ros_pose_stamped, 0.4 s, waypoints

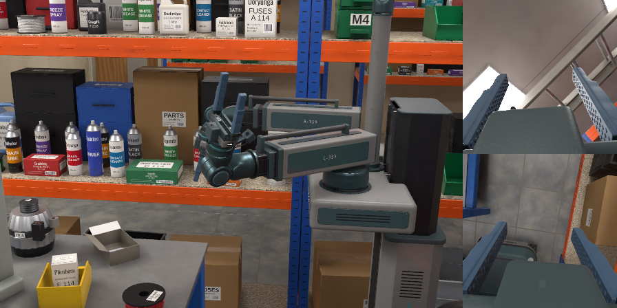R 551 -201 145, 27 3 -96, 6 -100 -1, 80. L 344 479 595, -21 31 93, -53 76 -37, 80. Camera 204 1689 817, 11 -95 -30, -99 -12 1
right_pose: {position: {x: 0.5507, y: -0.2011, z: 0.1452}, orientation: {x: -0.990, y: -0.030, z: -0.134, w: 0.012}}
right_gripper: {position: 0.0800}
left_pose: {position: {x: 0.3437, y: 0.4790, z: 0.5953}, orientation: {x: -0.181, y: -0.057, z: 0.293, w: 0.937}}
left_gripper: {position: 0.0800}

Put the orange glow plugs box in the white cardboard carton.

right_pose: {position: {x: 0.5124, y: -0.3480, z: 0.1395}, orientation: {x: -0.998, y: 0.004, z: -0.069, w: 0.004}}
left_pose: {position: {x: 0.3438, y: 0.4789, z: 0.5954}, orientation: {x: -0.182, y: -0.057, z: 0.293, w: 0.937}}
